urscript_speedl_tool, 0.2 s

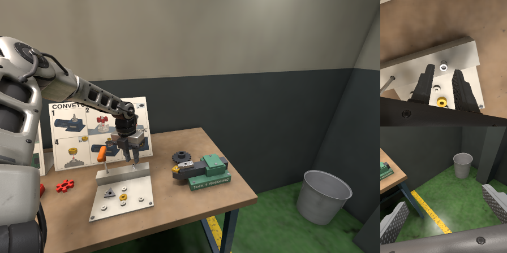R 340 70 -187, 32 47 82, 95 -12 -30, 110. L -231 405 525, 0 100 0, 97 0 -24, 28. Base. Head 36 26. Camera 495, 0 44 90, 100 0 0

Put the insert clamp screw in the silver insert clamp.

speedl(in_tool([0.000, 0.000, 0.000, 0.00, 0.00, 0.00]), a=5) # right
rq_move(0) # right
speedl(in_tool([0.000, 0.000, 0.005, 0.00, 0.00, 0.00]), a=5) # left
rq_move(192) # left
set_base([0.000, 0.000, 0.00])
set_head([0.00, 0.00])
